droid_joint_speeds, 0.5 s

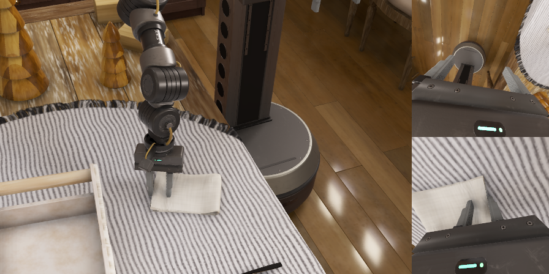R joints 94 53 -121 58 -58 11 -53, 587 -610 17, 17 -7 -98, -46 -89 -1, 33. L joints 142 -15 -115 79 -58 56 -171, 448 -89 352, 0 0 -100, 0 -100 0, 110. Torso joints 649. Camera 1446 -900 1037, -66 31 -68, 40 92 3

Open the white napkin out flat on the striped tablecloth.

[0.00, 0.01, 0.00, 0.00, 0.00, 0.00, 0.00, 0.90, 0.00, 0.00, 0.00, 0.00, 0.00, 0.00, 0.00, 0.00, 0.000]
